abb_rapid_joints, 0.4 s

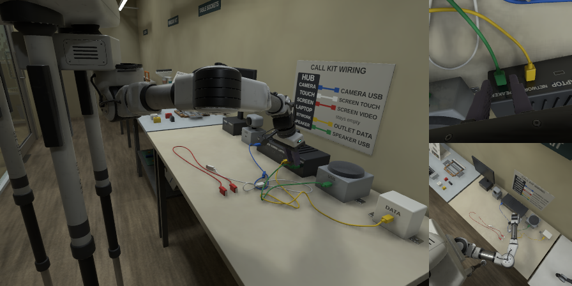R joints 58 102 -102 106 82 -56 41, 814 -36 68, 40 8 -91, -21 98 -1, 28. Torso joints 608. Base. Camera 331 -759 425, 23 91 -34, 97 -24 2
MoveAbsJ [58.1,102.1,-101.7,106.5,82.2,-56.4,40.6], vmax, fine, tool0;
g_MoveTo 27.9;
Set_torso [608.3];
Set_base [0.0,0.0,0.0];

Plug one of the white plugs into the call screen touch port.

MoveAbsJ [64.8,105.3,-96.3,115.3,87.1,-57.1,26.3], vmax, fine, tool0;
Set_base [-0.1,0.0,0.0];
